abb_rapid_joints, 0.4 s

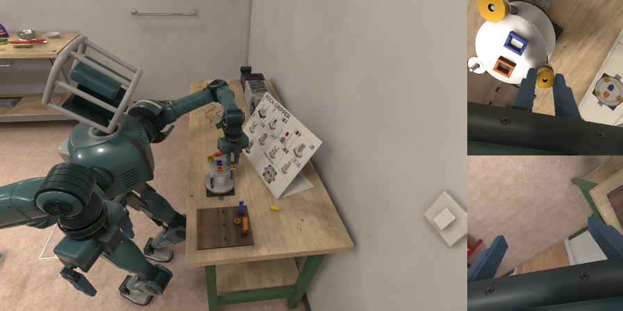R joints 6 131 22 100 -43 105 -157, 318 -361 333, 0 0 -100, 0 100 0, 110. L joints 105 49 -89 112 -76 98 -163, 407 190 138, 0 0 -100, 74 68 0, 23. Torso joints 246. Base. Camera 606 -522 820, -20 73 -66, 96 29 3
T_ROB_R: MoveAbsJ [5.6,130.7,22.2,100.0,-43.3,104.9,-157.2], vmax, fine, tool0;
T_ROB_R: g_MoveTo 110.0;
T_ROB_L: MoveAbsJ [105.3,48.6,-88.7,111.8,-75.7,98.2,-163.1], vmax, fine, tool0;
T_ROB_L: g_MoveTo 23.3;
Set_torso [245.9];
Set_base [0.0,0.0,0.0];

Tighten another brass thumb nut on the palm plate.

T_ROB_R: MoveAbsJ [5.5,130.7,22.3,100.0,-43.2,104.9,-157.2], vmax, fine, tool0;
T_ROB_L: MoveAbsJ [108.2,48.6,-91.9,111.6,-74.2,96.6,-138.8], vmax, fine, tool0;
T_ROB_L: g_MoveTo 38.8;
Set_base [0.0,-0.1,0.0];
